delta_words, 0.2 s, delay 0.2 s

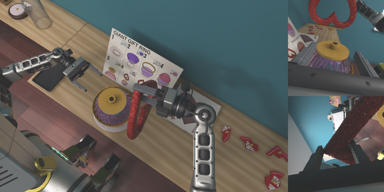R 15 496 200, -90 19 39, 17 98 -8, 61. L -196 706 335, 79 3 -61, -61 0 -79, 90. Base. Camera 1741, 6 93 35, 100 -6 0

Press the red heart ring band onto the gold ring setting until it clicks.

R left 79 up 32 away 44 tipaway 4 tipleft 8 close 2 L right 0
